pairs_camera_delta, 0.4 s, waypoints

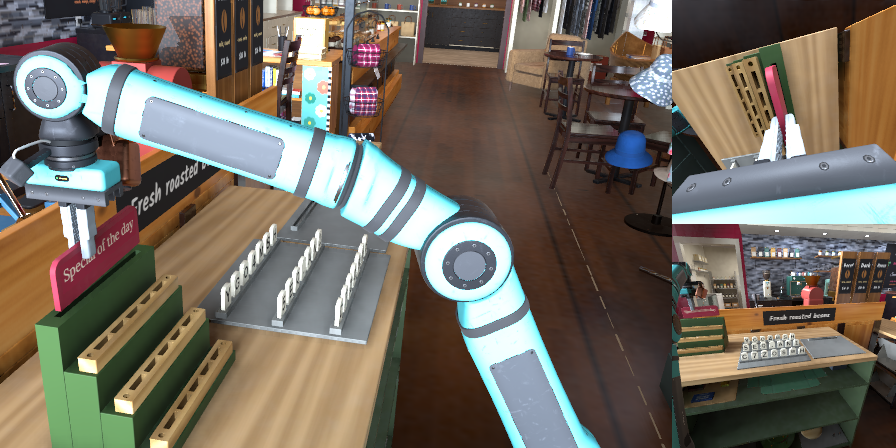R -343 31 869, -4 92 39, -98 -11 16, 7. Base. Camera 624, 5 -93 -36

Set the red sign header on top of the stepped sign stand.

position x=-1 y=+3 z=+0 rotation rx=-0.1 ry=+0.0 rz=+0.1 grip=-7 | base forward=+0 left=+0 turn_left=+0.0
